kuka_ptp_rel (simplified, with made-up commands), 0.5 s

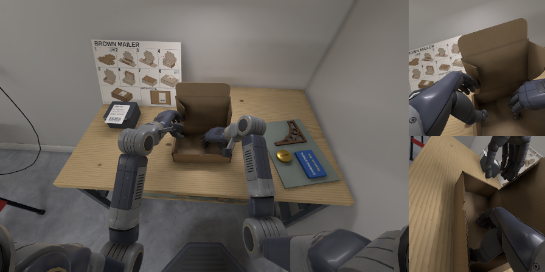R joints -26 25 22 85 20 -85 -51, 504 -38 866, 1 0 -100, 53 85 1, 62, tips 15 9 123, 20 88 125, 4 85 124, -12 87 122, -27 90 109. L joints -4 12 -4 109 9 -64 20, 536 92 972, 30 -39 -87, -95 -10 -28, 53, tips 15 -13 125, 21 -82 126, 4 -81 125, -12 -81 122, -28 -83 109. Torso joints 619. Base. Head 0 52. Camera 104 1 1473, 62 0 -79, 0 -100 0

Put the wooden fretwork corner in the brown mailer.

R: GRIP(63.9)
L: PTP_REL {A1 3.22, A2 1.86, A3 -0.64, A4 6.95, A5 -0.40, A6 -20.71, A7 -13.26}
L: GRIP(53.2)
L: SET_index({index_x 0.0, index_y 1.5, index_z 0.1})
